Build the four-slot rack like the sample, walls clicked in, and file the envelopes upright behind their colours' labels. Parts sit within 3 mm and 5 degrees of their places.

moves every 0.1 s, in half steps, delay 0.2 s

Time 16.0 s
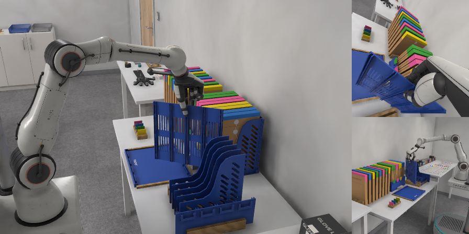C525 R513653592511599488539506592006t522551676i534578678m509578678r486560580l469560572e417571503

R480500563498536495500
R482500564498536493500
R483496566497534492500
R484492571497534492500
R486496572497534490500
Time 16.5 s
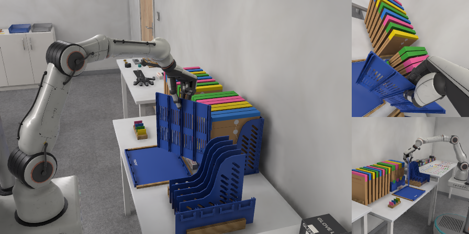C525 R508652609511598483568506573006t522551676i534578678m509578678r486560580l469560572e415574513

R488500570499536491500
R489508569499536491500
R489518562497534492500
R489530551498530493500
R492536538498524493500
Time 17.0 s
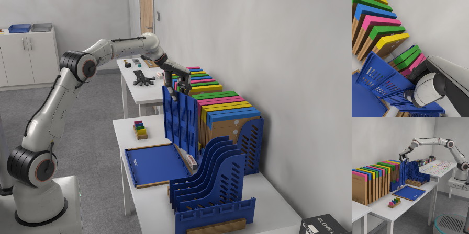C525 R505652629511597477589501545006t522551676i534578678m509578678r486560580l469560572e419588534

R493534525498518495500
R495530513499512497500t501519494i498491497m499489495r500501499
R496520505
R498512499
R499504497501500498500
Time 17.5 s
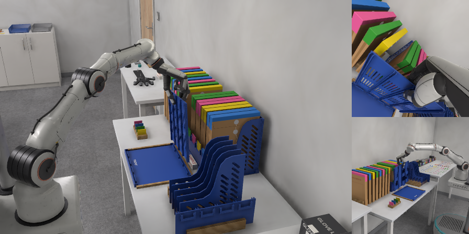C525 R503662639510596474597497525006t522551676i534578678m509578678r486561580l469560572e421606549

hold
hold
hold
hold
R498496495m499488494
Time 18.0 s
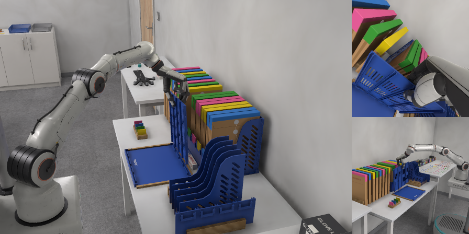C525 R503664640510596474597496524006t522551676i534578678m509578678r486561579l469560572e421607549

hold
hold
hold
R500500500497496501500
R501506503495494502500
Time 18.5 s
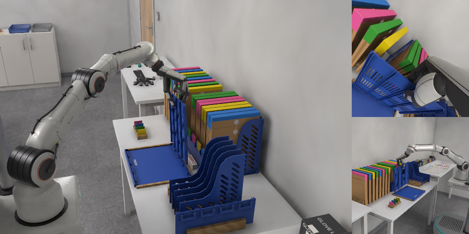C525 R503664640510596474597496524006t522551676i534578678m510578678r486561579l469560572e420606549

R500510500495496502500
R499508497
R500504496
R500502496
R504500500
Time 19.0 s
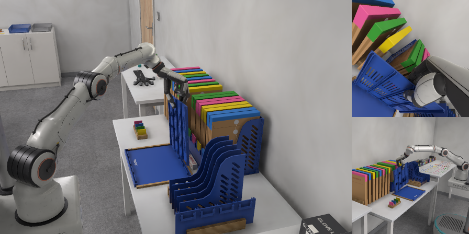C525 R503666640510595471596498527006t522551676i534578678m510578678r486561579l469560572e422610551

R507496503
R509496504
R509498504
R506504496504500500500
R500510483508500501500
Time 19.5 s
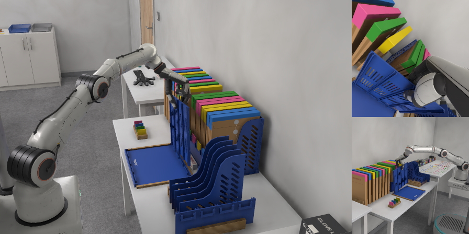C525 R505667641510595471596498527006t522551676i534578678m510578678r486561579l469560572e423614552

R497508469512500502500
R497510463514500503500
R499504474510500502500i498492497m498488493
hold
R496496499
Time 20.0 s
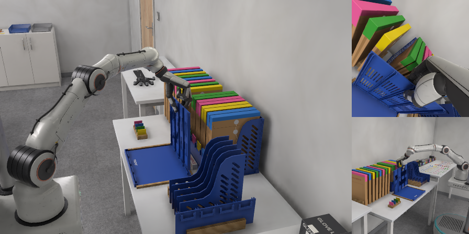C525 R506671637508597479596498527006t522551676i534578678m510578678r486561579l469560572e422601545

hold
hold
R499488497
R499480497
R498474499
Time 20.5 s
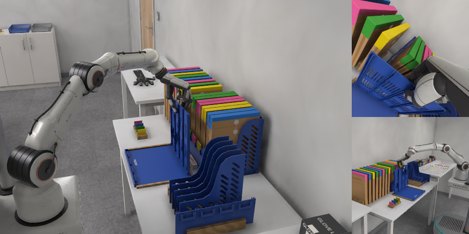C525 R506671636508598481596498527006t522550676i533578678m509578678r486561579l469560572e421599543

R497474501498500499500
R495480507496498499500
R491486512493498497500
R491488514493500497500
R491488514494500498500
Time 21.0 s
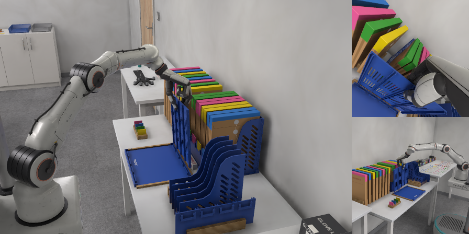C525 R506666637508598479596498528006t522550676i533578678m509578677r486561579l469560572e421600544

R495488509494500498500
R494490504
R496494500498498499500
hold
hold
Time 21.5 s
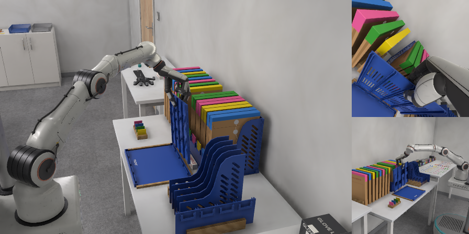C525 R504664641510596474596498528006t522550676i533578678m509578677r486561579l469560572e422608550

R501500496
R502504494501498503500
R502506494
R500506496
R497506497
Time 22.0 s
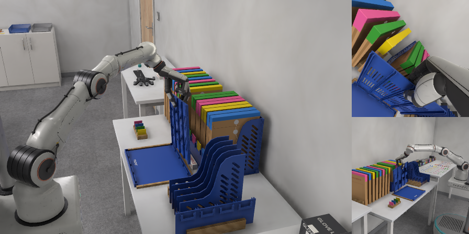C525 R504665641509596474596499529006t522550676i533578678m509578677r486561579l469560572e422608550

R499502497
R504498500
R510498502t500518494
R511498504
R509500505
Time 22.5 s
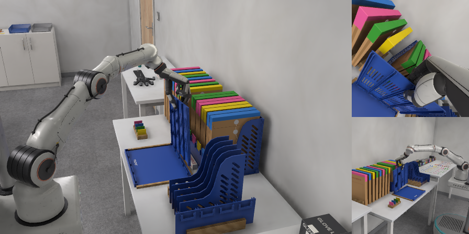C525 R505667641509596474596499529006t522550676i533578678m509578677r486561579l469560572e422608550

R504504495504500501500
R499512480507500503500
R499516470512500502500
R498516467514500503500
R496510477
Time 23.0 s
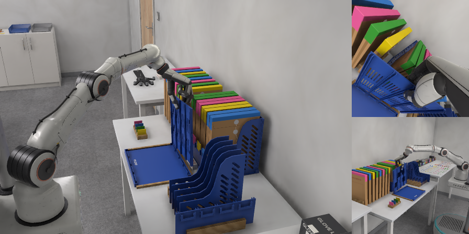C525 R507668640508597477596499529006t521550676i533578678m509578677r486561579l469560572e424608549

R497506490504500501500
hold
hold
R496492500498500499500
R495484502
